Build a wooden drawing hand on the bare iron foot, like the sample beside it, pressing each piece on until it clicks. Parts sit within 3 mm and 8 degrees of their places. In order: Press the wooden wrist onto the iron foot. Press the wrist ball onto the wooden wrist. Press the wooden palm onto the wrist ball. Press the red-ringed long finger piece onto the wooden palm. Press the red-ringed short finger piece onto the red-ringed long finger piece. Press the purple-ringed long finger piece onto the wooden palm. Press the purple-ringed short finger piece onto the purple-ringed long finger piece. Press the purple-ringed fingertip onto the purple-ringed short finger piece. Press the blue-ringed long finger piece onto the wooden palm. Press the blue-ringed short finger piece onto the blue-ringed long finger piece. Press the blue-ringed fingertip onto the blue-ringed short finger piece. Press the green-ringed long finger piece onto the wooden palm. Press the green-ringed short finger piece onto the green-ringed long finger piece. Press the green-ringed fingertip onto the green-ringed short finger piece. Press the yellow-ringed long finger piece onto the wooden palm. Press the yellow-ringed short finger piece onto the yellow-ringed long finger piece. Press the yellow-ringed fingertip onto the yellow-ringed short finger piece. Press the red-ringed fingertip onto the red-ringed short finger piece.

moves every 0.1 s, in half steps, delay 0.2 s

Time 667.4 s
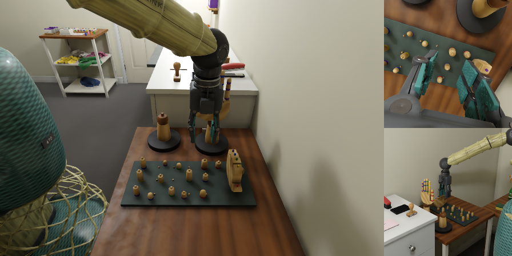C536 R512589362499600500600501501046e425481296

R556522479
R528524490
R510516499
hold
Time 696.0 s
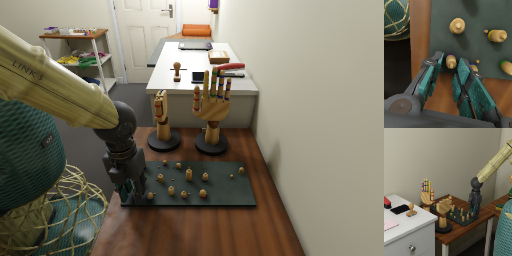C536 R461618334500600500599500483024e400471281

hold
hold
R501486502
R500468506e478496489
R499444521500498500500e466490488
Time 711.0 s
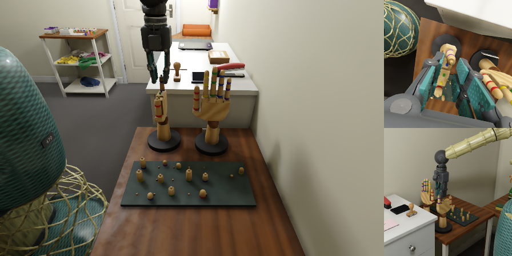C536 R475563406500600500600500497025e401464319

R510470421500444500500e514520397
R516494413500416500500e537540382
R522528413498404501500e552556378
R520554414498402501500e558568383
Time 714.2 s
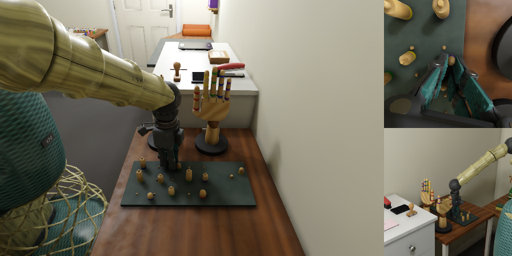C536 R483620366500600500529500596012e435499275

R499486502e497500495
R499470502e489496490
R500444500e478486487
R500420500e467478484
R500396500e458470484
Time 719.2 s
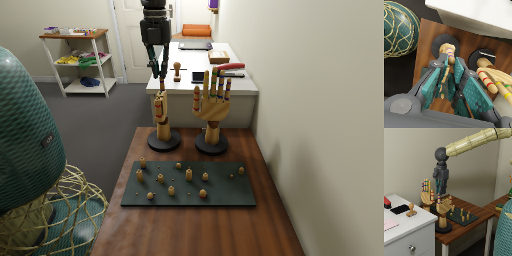C536 R475560407501600501600499497012e400463319

R500500500
hold
R499496496
R500490485
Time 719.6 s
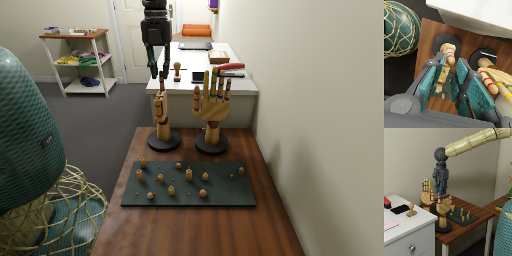C536 R475560406500600500600500497023e401463319

R496484468500500500507
R488476439e473492447
R479480415e463492425
R470500396e458496414
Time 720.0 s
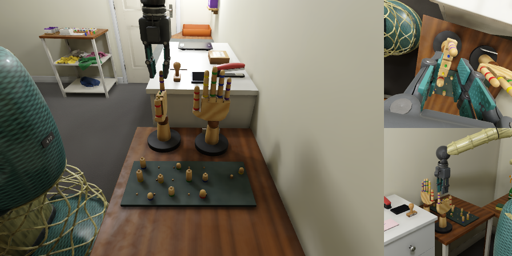C536 R474557399500600500600500497030e397462313

R466530395e461502417
R468568411e478506433
R474596428e496510455
R481612443e514512474
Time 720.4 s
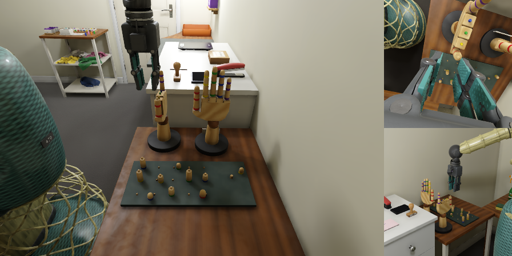C536 R468563378500600501600500497030e390462296

R483616451e523512486
R483618453e529512494
R482614457e533514499
R486602464e535514507
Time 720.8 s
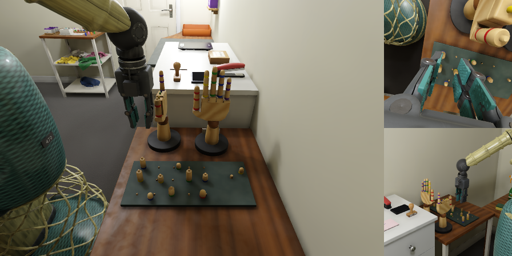C536 R464588366500600500600500497030e395465292

R491582475e532512512
R494556487e526508514
R497534495e518504512
Re508502508
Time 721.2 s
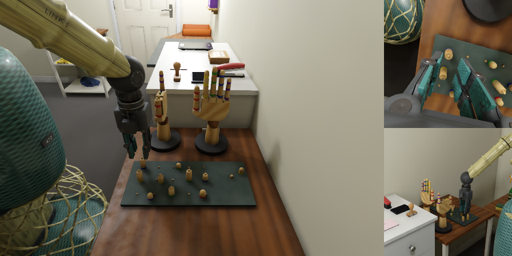C536 R462606361500600500600500497030e402468293

hold
hold
hold
R500510500
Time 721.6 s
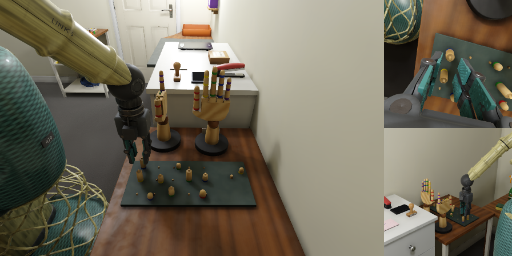C536 R462608360500600500600500497030e403468294

R498524501
R498538501e524508519
R500544500e529510521
R500538500e526510520
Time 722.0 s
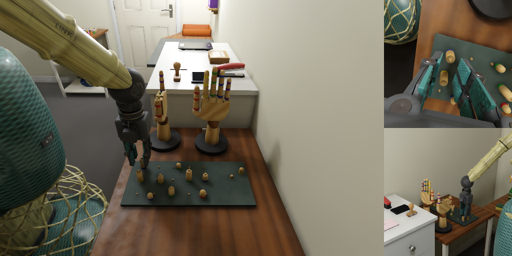C536 R461611360500600500600500497030e404468296

R500526500e518506514
R498512501e510504508
Re503502503
hold
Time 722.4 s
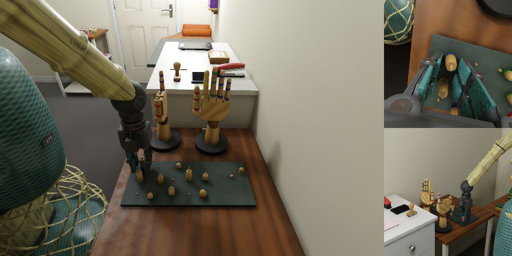C536 R461618360500600500600500497030e410470300

R500500500500500500470
hold
hold
hold
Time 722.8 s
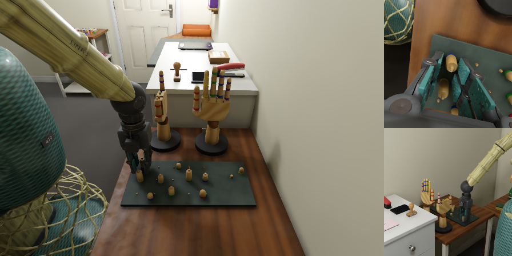C536 R461618360500600500600500497017e410470300

hold
hold
R501488502
R501474502
R500450500e468490473
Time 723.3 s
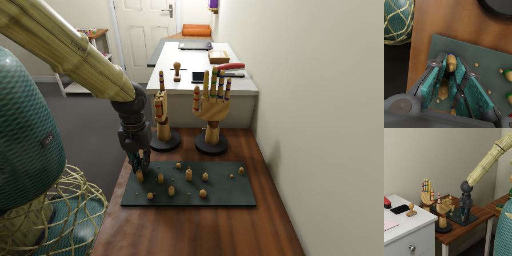C536 R462618360500600500600500497016e409470299

R498430501e455488464
R498408509e447484465
R500396523e448484475
R502398547e460484498
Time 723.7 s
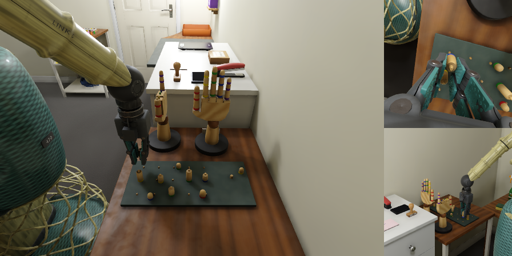C536 R461603361500600501600500497016e400467293

R502408568e475484521
R503414580e485484535
R502418584500500500500e491486542
R502420584e493488543
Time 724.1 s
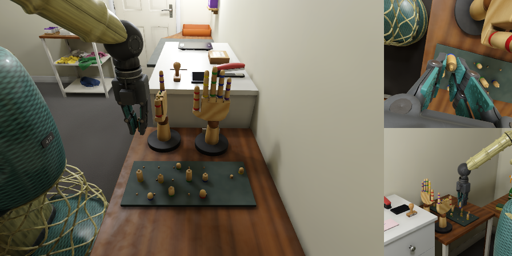C536 R462585371500600500600500497016e394464294

R505424581e497490544
R517440570e508494544
R530458558e522502542
R547482543e535508536
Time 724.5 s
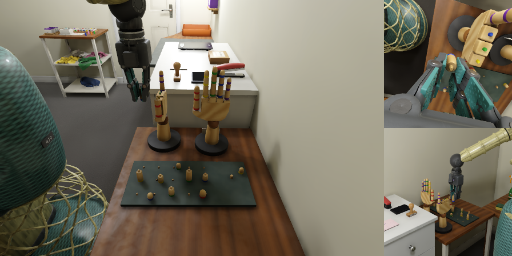C536 R463567390500600500600500497016e392461306

R553498529e541512530
R546506517e535512522
R530506511e523508515
R514502507e510504508
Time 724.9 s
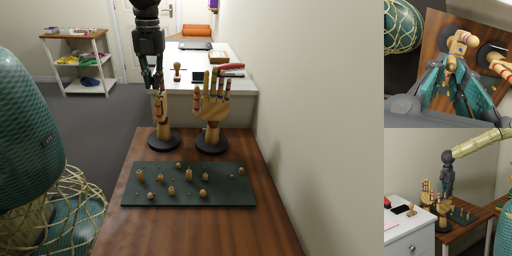C536 R473565397499600500600501497016e400463312

hold
hold
hold
hold
hold
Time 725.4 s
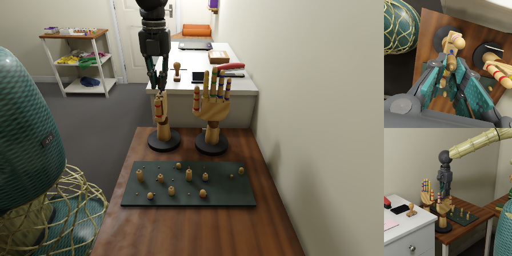C536 R475565398500600500600500497016e401464313

R499502504
R500504508
R501504512
R501504512
R500506506
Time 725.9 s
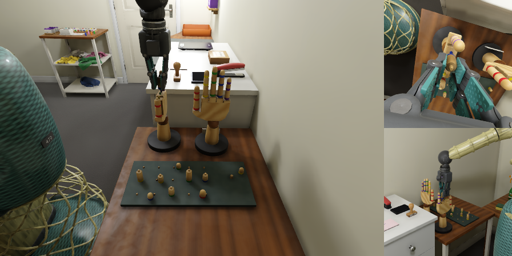C536 R475566400500600500600500497016e401464315

R499510502
R500512500
R500512500
R501510502
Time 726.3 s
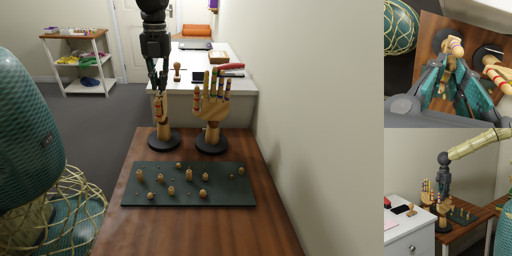C536 R475568401500600500600500497016e402464316

R500510500
R500512500
R500514500e508504500
R500518500e509504502
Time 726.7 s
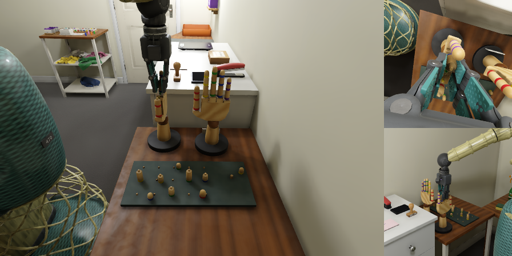C536 R475569401500600501600500497016e403464316

R500524500e508504506
R500526500e509504510
R500500500498500501500e497498505
Re497498505
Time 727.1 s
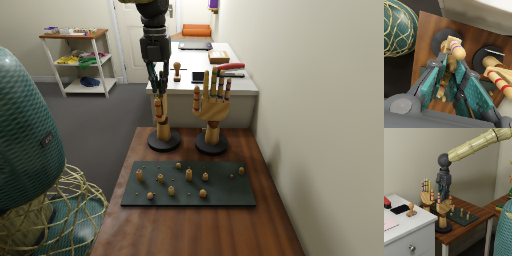C536 R475570401501600502600499496016e403464315

hold
hold
hold
hold
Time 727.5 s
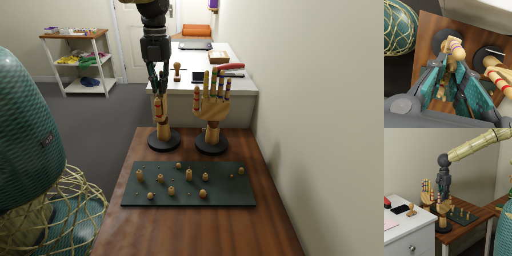C536 R475570401500600501600500497016e403464316

R500500500498500501511
hold
hold
hold
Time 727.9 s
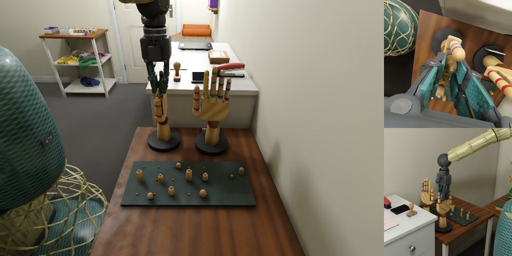C536 R475570401500600500600500497028e403464316

R499492498
R499480496
R498460492
R498440486e478492479
R504438478e482496472
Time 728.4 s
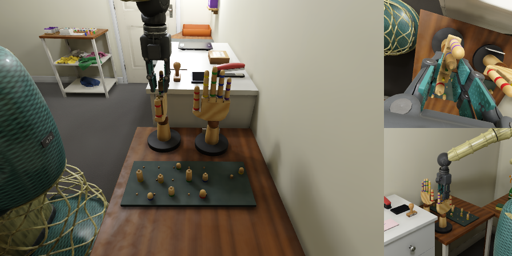C536 R475567400500600500600500497027e401463315

R514456467e490500472
R525494456e505506472
R539532444e521514470
R550560433e534520466
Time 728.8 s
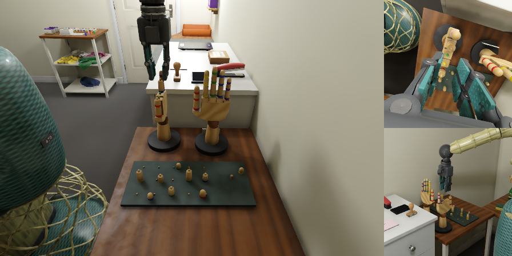C536 R477556394500600500600500497027e399463309

R554574425e540526464
R556578423e544528463
R555578421e544530463
R558576422e543532466
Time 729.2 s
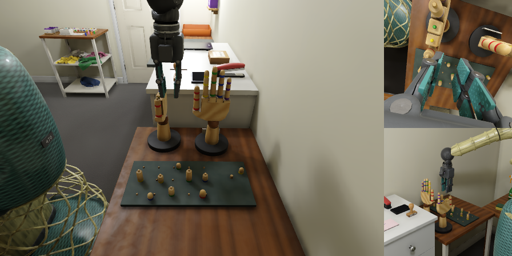C536 R487569380500600500600500497027e408469301

R558578422e543536468
R558578422e543538468
R555576421e545538467
R549574429e542538472
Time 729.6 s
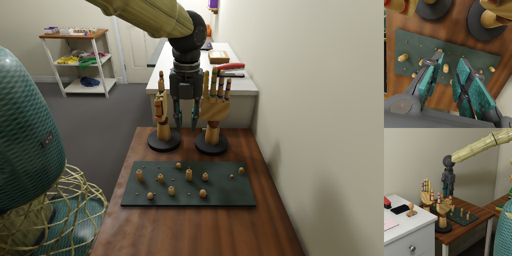C536 R500586363499600500600501497027e418477293

R543572443e538536479
R529560461e532528487
R516540481e520516497
R505522495e511508501
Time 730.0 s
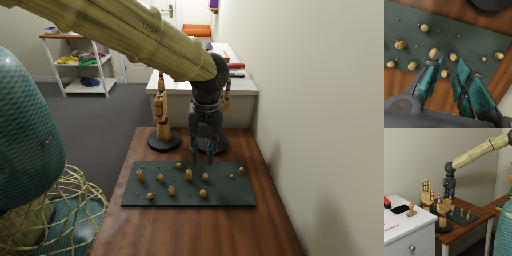C536 R510602349499600500600501497027e426484288

hold
R500502500
hold
hold
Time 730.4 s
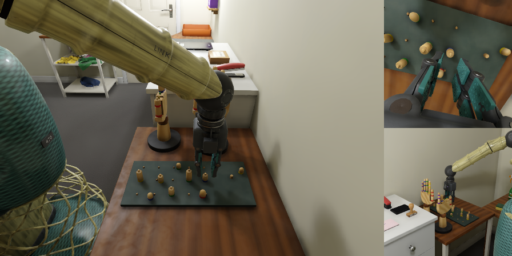C536 R512606347500600500600500497027e428485288

R499512502
R499526502
R499546502
R501554502e525518508
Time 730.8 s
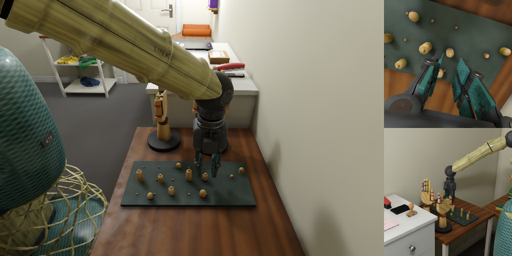C536 R511608347500600500600500497027e429486289

R501548502e522518504
R498532501e516512504
R498514501e507504502
Re502502499
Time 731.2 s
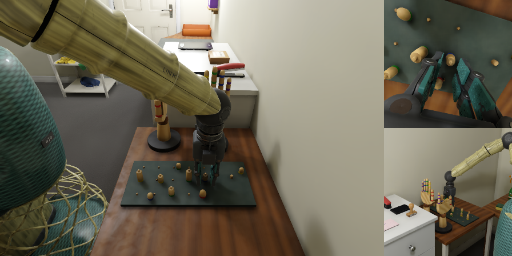C536 R512618348500600500600500497027e433489291

R500500500
R500500500500500500473
hold
hold
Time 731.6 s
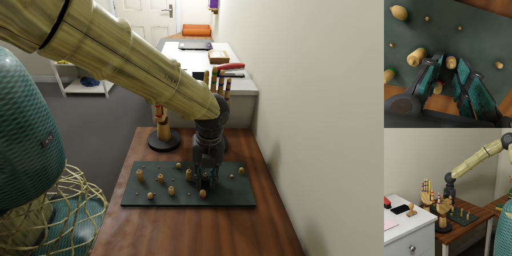C536 R511620348500600500600500497027e433490291

hold
hold
hold
R500488500
R499470502
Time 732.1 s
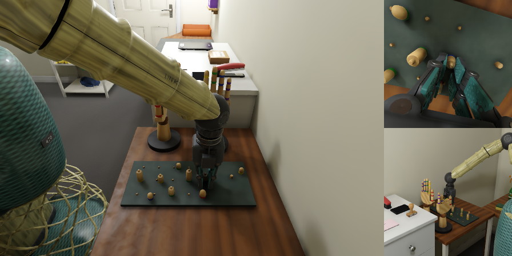C536 R511619348500600500600500497015e433490291

R491444513
R484422525e463470502
R474408542e458464507
R466402557e455458518
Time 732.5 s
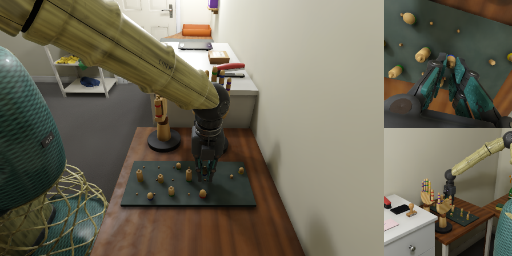C536 R510611349500600500600500497015e430487291

R459402565e453456525
R457402570e453460527
R458402567e455464527
R460402567e455466526
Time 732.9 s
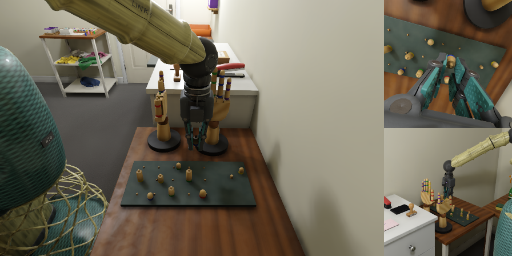C536 R501588363501600500600499497015e417476295

R458404567e458468528
R458404567e458470530
R457410565e462474529
R459422563e467478530
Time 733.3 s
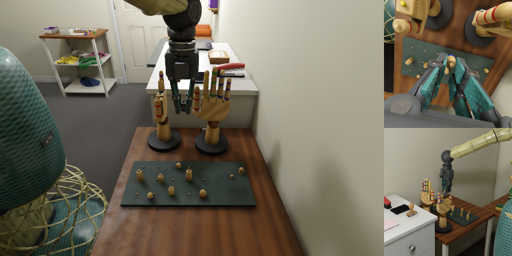C536 R492567377500600500600500497015e408468302

R458448559e473482530
R457474557e479486529
R454494554e483488527
R456502551e484490527
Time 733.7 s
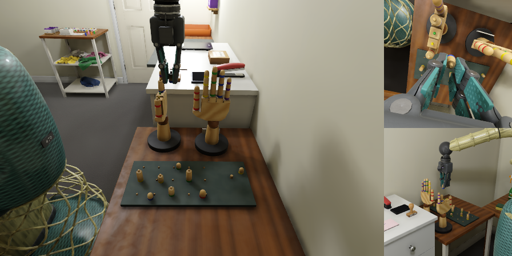C536 R483555390500600500600500497015e401464308

R465504540e489492522
R476504527e493496514
R487504512
hold
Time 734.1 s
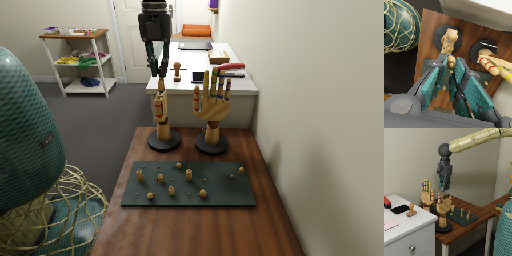C536 R475555399500600500600500497015e398462313

hold
hold
R501500502
R501500504
R502502508
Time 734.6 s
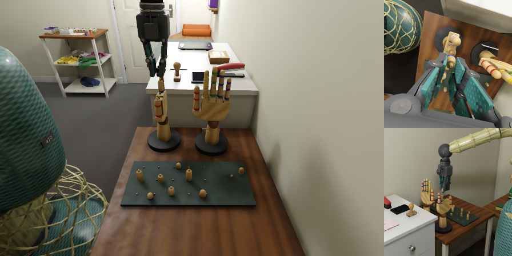C536 R474555399500600500600500497015e398462313

R502504508
R500506508
R499508504
R499510502
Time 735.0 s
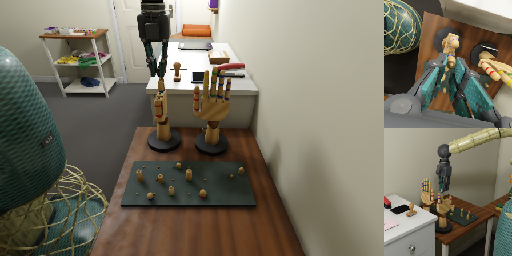C536 R475556400500600500600500497015e399462315

R500510500
R500510500
R500512500
R500512500
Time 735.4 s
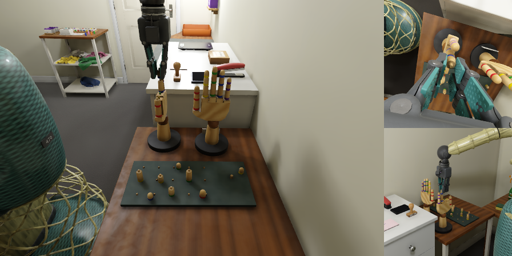C536 R475558401500600500600500497015e399463315

R500510500
R500512500
R500516500
R500520500e511504501
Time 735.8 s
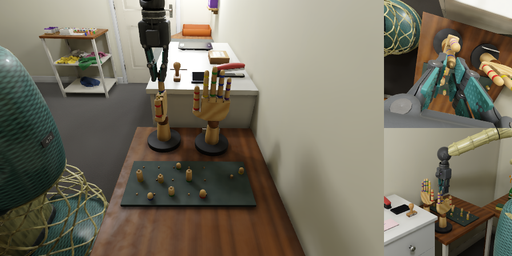C536 R475560401500600500600500497015e399463315

R500524500
R502500499500500500500
R500500500498500501500
hold
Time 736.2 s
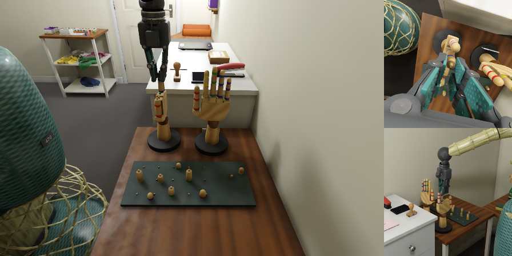C536 R475560401500600501600500497015e400463314

hold
hold
hold
R500500500498500501510
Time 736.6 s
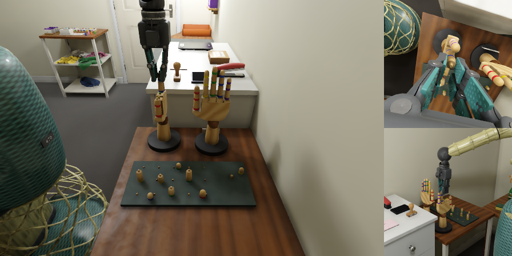C536 R475560401500600500600500497015e399463315

hold
hold
hold
hold
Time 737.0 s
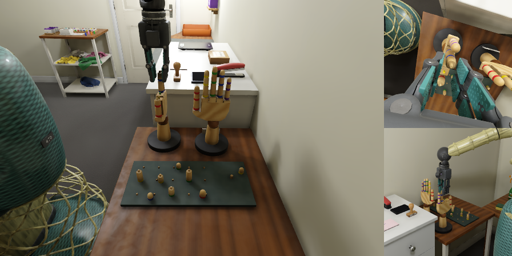C536 R475560401500600500600500497025e400463315

R499490498
R500476492
R499458480500500500503
R498452469
